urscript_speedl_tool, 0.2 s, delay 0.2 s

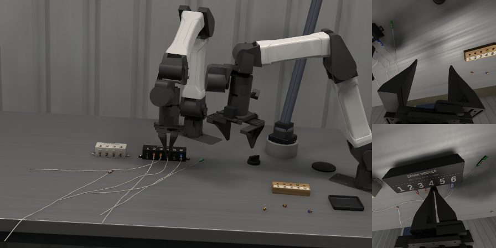R -15 668 1697, 1 97 -25, 100 -1 0, 5. L 184 583 1607, -5 100 0, 82 4 -56, 75. Camera 699, 2 32 95, 100 -6 0

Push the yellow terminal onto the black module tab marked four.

speedl(in_tool([0.000, 0.000, -0.002, 0.00, 0.00, 0.00]), a=5) # right
rq_move(187) # right
speedl(in_tool([0.000, 0.000, 0.000, 0.00, 0.00, 0.00]), a=5) # left
rq_move(0) # left
